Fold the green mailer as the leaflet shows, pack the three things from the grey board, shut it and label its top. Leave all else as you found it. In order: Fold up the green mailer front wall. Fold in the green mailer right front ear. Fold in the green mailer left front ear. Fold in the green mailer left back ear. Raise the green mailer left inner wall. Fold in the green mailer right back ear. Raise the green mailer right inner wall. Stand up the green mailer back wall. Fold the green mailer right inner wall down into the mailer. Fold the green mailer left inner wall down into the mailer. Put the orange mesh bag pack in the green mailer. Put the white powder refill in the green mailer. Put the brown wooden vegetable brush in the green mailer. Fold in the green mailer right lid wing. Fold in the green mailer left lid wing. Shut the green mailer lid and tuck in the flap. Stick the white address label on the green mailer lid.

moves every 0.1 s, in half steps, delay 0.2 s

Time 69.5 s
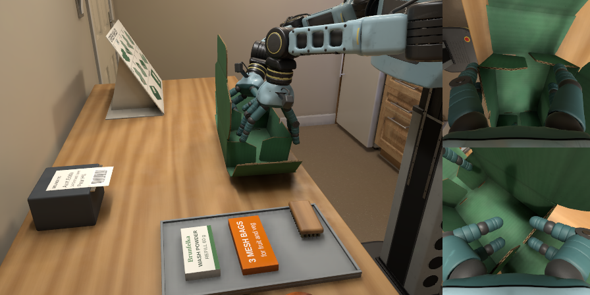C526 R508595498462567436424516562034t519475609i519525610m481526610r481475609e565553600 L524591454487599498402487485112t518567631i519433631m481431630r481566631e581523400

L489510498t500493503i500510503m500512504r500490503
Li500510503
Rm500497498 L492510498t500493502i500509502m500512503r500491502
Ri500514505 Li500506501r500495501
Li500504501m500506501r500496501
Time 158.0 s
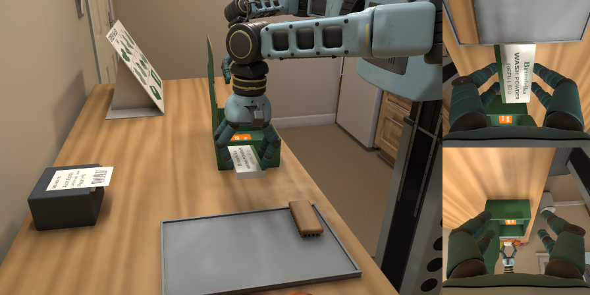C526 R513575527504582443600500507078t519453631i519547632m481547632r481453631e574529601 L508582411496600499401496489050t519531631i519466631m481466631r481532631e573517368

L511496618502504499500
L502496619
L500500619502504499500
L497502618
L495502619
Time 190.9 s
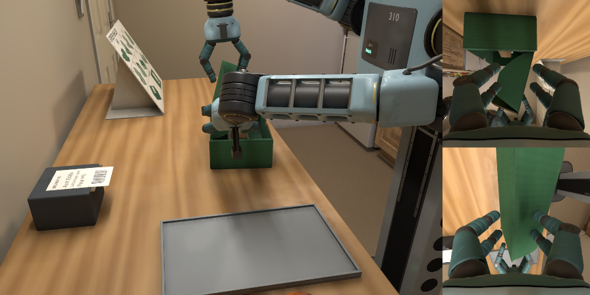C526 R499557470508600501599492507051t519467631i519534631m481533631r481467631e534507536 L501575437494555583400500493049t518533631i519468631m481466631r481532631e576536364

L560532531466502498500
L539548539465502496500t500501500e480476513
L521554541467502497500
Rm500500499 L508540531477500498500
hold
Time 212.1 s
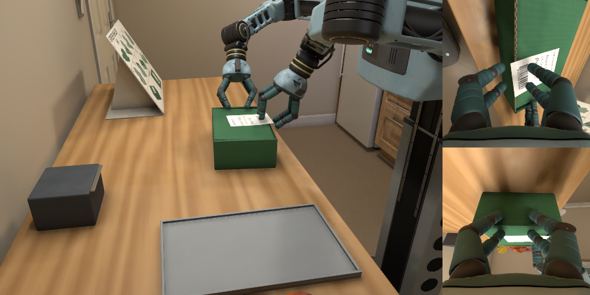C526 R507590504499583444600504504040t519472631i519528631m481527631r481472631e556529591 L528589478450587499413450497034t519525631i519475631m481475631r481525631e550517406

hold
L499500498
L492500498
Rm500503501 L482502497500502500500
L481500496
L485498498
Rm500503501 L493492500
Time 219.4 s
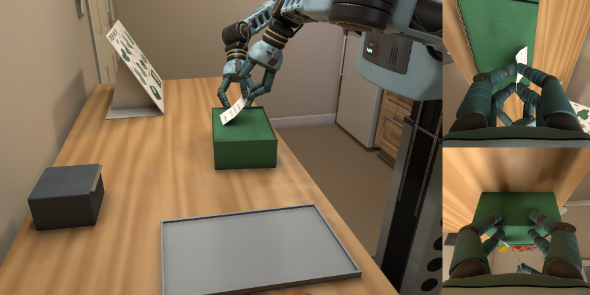C526 R507590504499582443600503502040t519472631i519528631m481528631r481472631e557529592 L513572477456590499410456498000t519506630i519495630m481495630r481506630e552511404

L498500497
L496502498
Rm500505502
hold
Rm500504502 L499500498
hold
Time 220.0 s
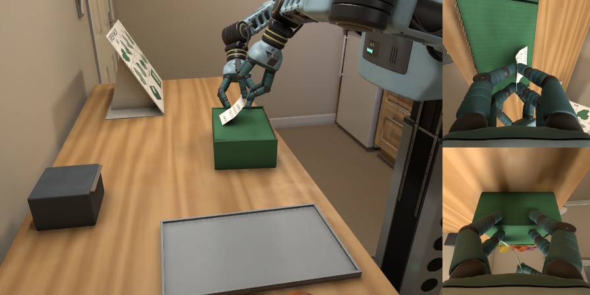C526 R507590504499582443600503502040t519472631i519528631m481529631r481472631e557529592 L512572477456590499410456498000t519506630i519495630m481495630r481506630e552511404

hold
R502516496m500503502 L501488497502500511500t500488494i500518490m500517491r500478486
R503510498 L500480496503500524500t500489494i500516491m500515492r500480487
R503508498 L500478496505502535500t500490495i500515492m500514493r500481488
Rm500502501 L500486496507504541500i500514493m500513493r500482489
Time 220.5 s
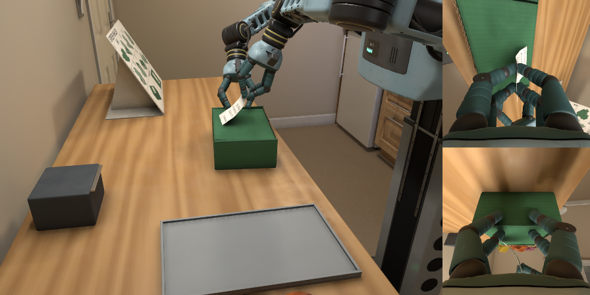C526 R507590504499582443600503502040t519472631i519528631m481529632r481472631e557529592 L512571477455589499411455498000t519506630i519495630m481495630r481506630e552511404

L500498496506506543500t500491496i500513494m500512494r500483490
L501506497505506542500e503494493
L501508497504504528500m500511495
Rm500502501 Li500513494
hold
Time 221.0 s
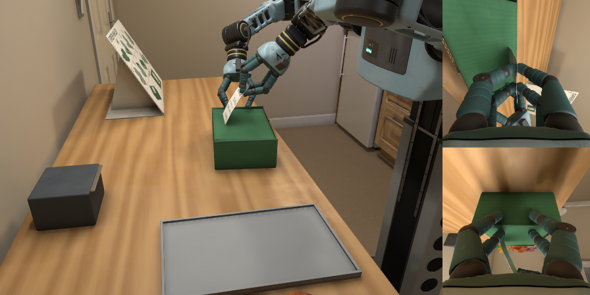C526 R508590504499583444600503502040t519472631i519528631m481529632r481472632e557529592 L511568477430571504429430498000t519506630i519495630m481495630r481506630e554508401

Rm500502500 Lr500484491
hold
Rm500501500 Lt500492496i500512494
hold
Rr500500499 L503500498501500502500
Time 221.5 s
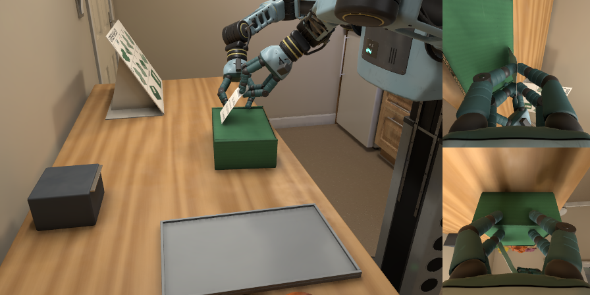C526 R508590504498583444600504502040t519472631i519528631m481529631r481472632e557529592 L511569477426567505433426498000t519506630i519495630m481495630r481506630e554508401

L504500500
hold
Rm500500501
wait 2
R499496498 L494502499499500498500
R498484497506498501500t500506500i500494500m500494500r500505500 L492504498497498499500
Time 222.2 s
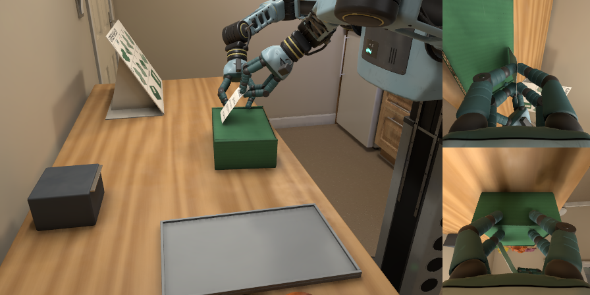C526 R508590504499583444600503502040t519472631i519528631m481529631r481472631e557529592 L511569477425566506433425497000t519506630i519495630m481495630r481506630e554508401

R492470491517498501500t500512500i500488500m500487500r500511501 L497508499497498502500
R486458485530498502500t500512500i500488500m500487500r500511501 L511514498499498506500
R481454477540500503500t500506500i500495500m500494500r500510500 L522518498
R479458471544502503500t500504500i500495500m500495500 L527524497500500504500
R477466465544502503500t500504499i500496499m500495498r500505498e437446417 L528530499
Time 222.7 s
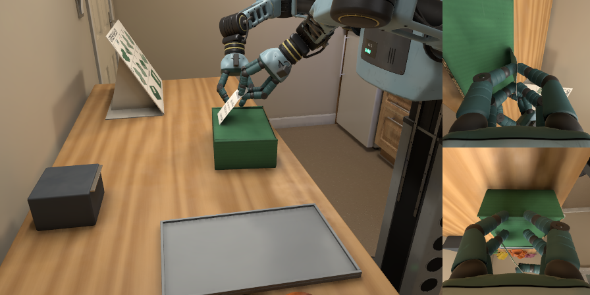C526 R505585503499589455600503504019t519482631i519518631m481518632r481481632e553526589 L511571477425565504434425498000t519506630i519495630m481495630r481506630e553509403

R477476460544502503500t500507498i500490497m500489496r500508497e439448404 L529536501
R480486454544502503500t500501500i500499500m500499500r500501500e442456394 L526540500
R487496449543502504500 L523542499
R492502446531502504500 L518542498
R497506447518500503500 L513538499
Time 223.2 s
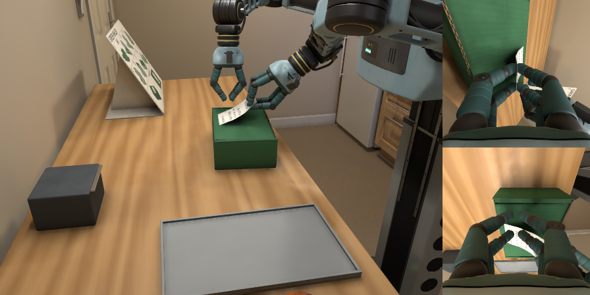C526 R500579495498599488600503504008t519488630i519512630m481511630r481488630e540516570 L517578477424564504436424498000t519506630i519495630m481495630r481506630e551512405

R500508448508500502500 L509524499
R503508453503500501500 L506512501
R505506466
hold
hold
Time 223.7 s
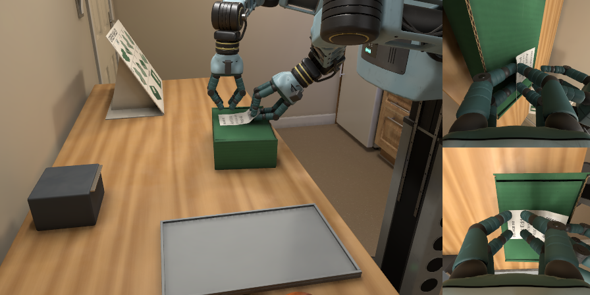C526 R499581484496600500600504504012t519486631i519514631m481514631r481486631e533513553 L518585477424564504435424497000t519506630i519495630m481495630r481506630e550516407

hold
hold
hold
hold
L503498501
hold
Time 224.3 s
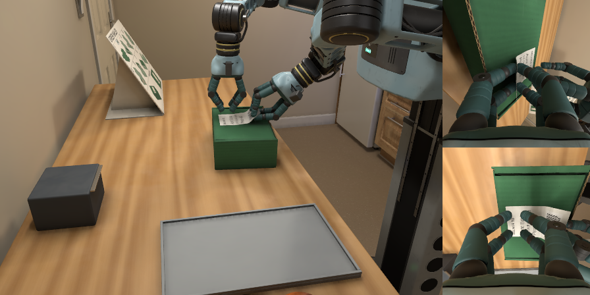C526 R499581482496600500600504504012t519486631i519514631m481514631r481486631e533514551 L518585477424564504435424498000t519506630i519495630m481495630r481506630e550516407

hold
R501514494
R502530489
R502538489
R502534492
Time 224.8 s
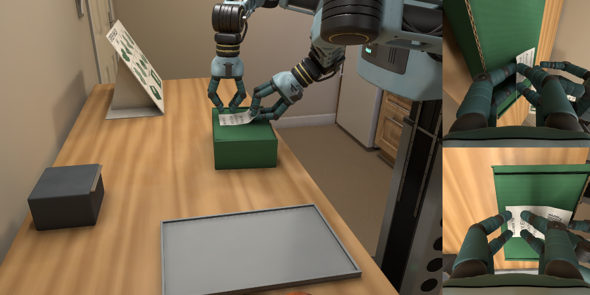C526 R499582482496600500600504504012t519486631i519514631m481514631r481486631e533514551 L519585477424564504435424498000t519506630i519495630m481495630r481506630e550516407

R502526496 Lm500510495r500483490
R503518498 Lt500494497i500509496m500508497r500487493
R502518499 L502498499t500498499i500503499m500503499r500496498
L502498499499500498500t500501500i500499500m500499500r500501500
L513492501496496486500t500503500i500497500m500497500r500504500
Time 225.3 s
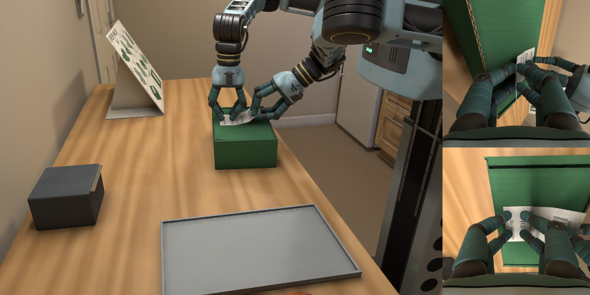C526 R499587481496600500600504504012t519485631i519514631m481514631r481486631e532516549 L519585477424564504436424498000t519506630i519494630m481494630r481506630e550516407

Rm500502501 L529488501493490474500t500501500i500500499m500500499r500501500e503484508
Ri500501501r500499501 L554482503494492464500t500502500i500498499m500498499r500502500
L577474498498498459500t500505500i500494500m500494499r500505500
Rt500498501 L572466471504504462500t500515501i500484501m500483499r500513501
Rm500496501 L547460437508506469500t500513501i500486501m500481499r500513501
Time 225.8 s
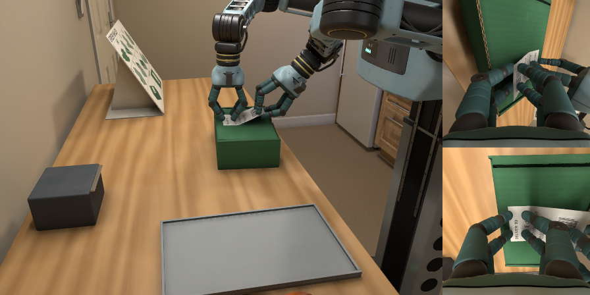C526 R499587480497600500600503504014t519487631i519517631m481518631r481486631e532516549 L524583477435576497424435497002t519509630i519491630m481492631r481509630e550514408

Ri500495501 L520462412511506472500m500481498
Rm500498501 L497468402511506476500i500496500m500486498
L484476401511506476500
Ri500499501 L479480400511506476500m500496499r500501500
Rm500500501 L477480401510504475500m500499500e582514405
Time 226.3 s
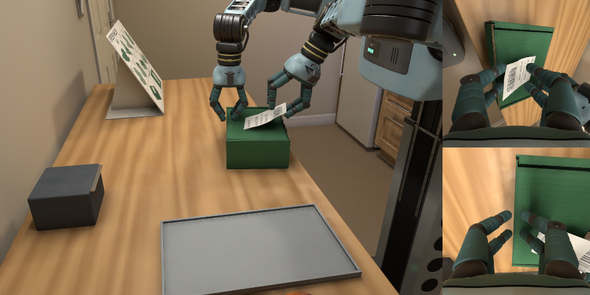C526 R500587481497600500600503504013t519485631i519514631m481514631r481485632e532517549 L532576462453588505412454497030t519523631i519477631m481471630r481522631e558513387

Ri500499501 L477482408509504477500m500502501e576512426
L485488439506502484500m500504501
Rm500501501 L491496470m500506501
Lm500506501
Lm500506501
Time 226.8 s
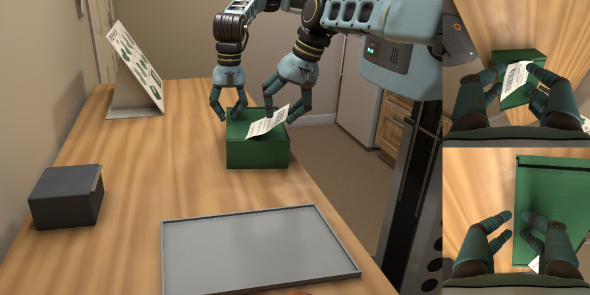C526 R500587481497600500600503504013t519485631i519514631m481514631r481485632e532517549 L528572443468594514405469497030t519523631i519477631m481471630r481523631e575516366

Ri500499502 Lm500505501
Rm500501502
Lm500503500
L496502500
Ri500499501 L491502501m500501500
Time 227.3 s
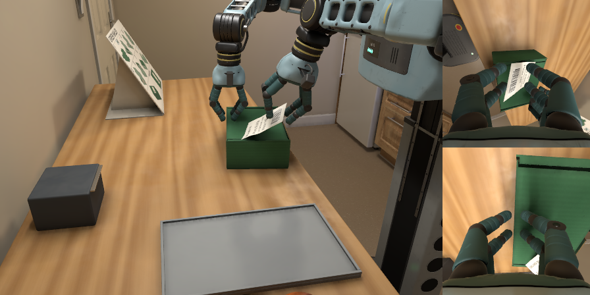C526 R500587481497600500600503504013t519485631i519515631m481514631r481485632e532517549 L528572443469594513405469497030t519523631i519477631m481478631r481523631e576516366

Rm500502501
Lm500499500
hold
L497502499
Ri500499500 Lm500499500
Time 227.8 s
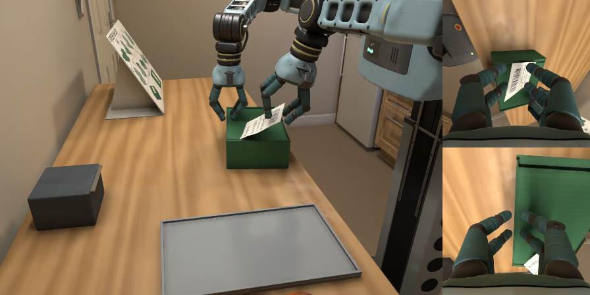C526 R500586481497600500600503504013t519485631i519515632m481514632r481485632e532517549 L527572443469594513405469497030t519523631i519477631m481479631r481523631e575516366

Lm500499500
R499504506499504503500m500502500 L497500499498498501500m500499500
R505476511499510503500 L498496501497496507500
R525462520499512503500 L498492501495494510500m500499500
R555468531 L503486505494492513500
